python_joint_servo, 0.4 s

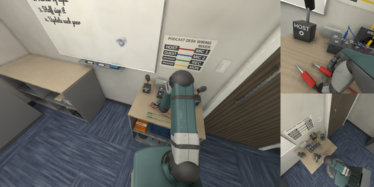R joints 3 48 124 -38 36, 579 3 -2, 25 34 -90, 85 -52 4, 15, tips 17 26 107, 17 69 108, 6 43 74. Torso joints 659. Base. Camera 19 171 790, 68 -1 -74, -2 -100 0
arm.servo_j([0.056, 0.840, 2.162, -0.657, 0.637])
arm.gripper.move(0.015)
arm.move_thumb(0.017, 0.026, 0.107)
arm.move_index(0.017, 0.069, 0.108)
arm.move_middle(0.006, 0.043, 0.074)
torso.move(0.659)
base.move(0.000, 0.000, 0.000)

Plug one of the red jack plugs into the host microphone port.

arm.servo_j([0.057, 0.864, 2.176, -0.735, 0.749])
arm.gripper.move(0.016)
arm.move_thumb(0.018, 0.025, 0.107)
arm.move_middle(0.006, 0.044, 0.074)
